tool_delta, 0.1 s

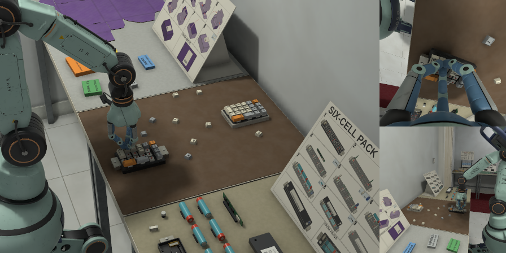R -176 1152 1428, 1 100 -1, 97 0 24, 0, tips 0 -7 147, 6 4 147, -6 4 147. Base. Camera 1199, 0 61 80, 100 -1 0

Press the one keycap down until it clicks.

R500500505500500500500t500507496i491495495m509495495 B500500500
